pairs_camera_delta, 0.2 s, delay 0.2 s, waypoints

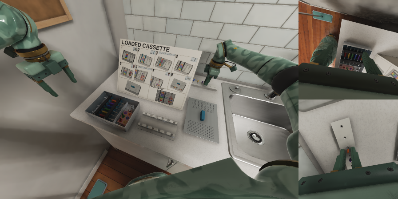R 374 -112 652, 1 64 77, -37 71 -59, 15. L -346 -54 404, -1 65 76, 37 -71 60, 78. Base. Head -13 50. Camera 466, 0 -64 -77

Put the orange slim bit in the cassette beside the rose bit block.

R: position x=+0 y=+1 z=+1 rotation rx=+0.2 ry=+0.0 rz=+0.0 grip=-15 | L: position x=-1 y=+0 z=+1 | base forward=+0 left=+0 turn_left=+0.1 | head pan=+0.1 tilt=+0.0
